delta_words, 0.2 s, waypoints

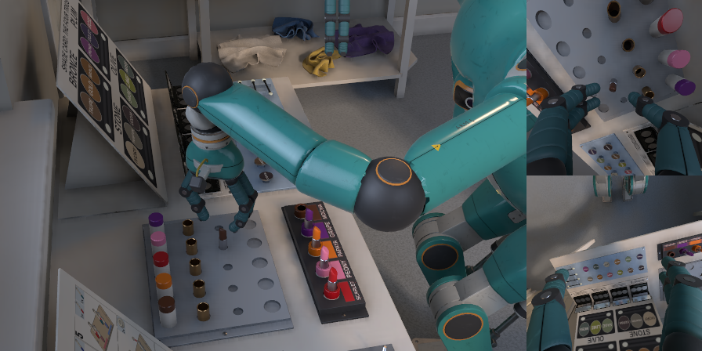R 126 561 1182, 0 100 0, 0 0 -100, 126, tips 0 -75 146, 12 74 147, -12 74 147. L -66 745 883, 4 100 -1, -94 4 33, 39, tips 0 29 145, 12 -28 147, -12 -28 147. Camera 816, 0 60 80, 100 0 0

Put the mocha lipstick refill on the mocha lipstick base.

R right 0 L down 22 near 1 close 10t500495500i500505500m500505500
